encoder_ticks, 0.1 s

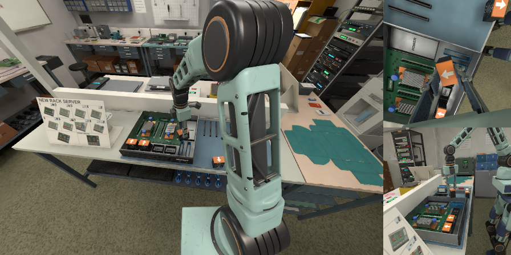R joints -18 26 5 105 -3 50 90, 471 172 163, 0 -1 -100, -91 -40 1, 37. Torso joints 441. Base. Head -1 47. Camera 0 134 697, 68 -1 -73, -2 -100 0
1847,2343,2104,3242,2011,2612,3076,37,441,0,0,2048,2036,2583

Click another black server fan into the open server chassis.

1776,2358,2085,3216,2024,2615,3229,26,441,0,0,2048,2036,2583
